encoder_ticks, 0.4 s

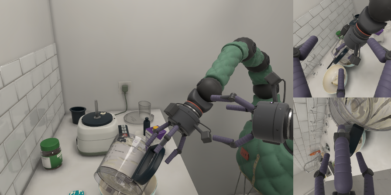R joints -42 48 21 56 -58 27 106, 680 303 234, 70 35 -62, -17 -77 -62, 74. L joints 39 3 17 89 70 76 62, 546 368 373, 67 -72 -15, -73 -68 1, 102. Torso joints 247. Camera 778 846 600, -11 -93 -34, -99 12 0
1576,2589,2287,2680,1390,2351,3249,74,2492,2077,2243,3058,2849,2912,2748,102,247

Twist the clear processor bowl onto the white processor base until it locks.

1584,2631,2273,2647,1399,2347,3233,74,2492,2075,2243,3059,2849,2913,2748,102,248
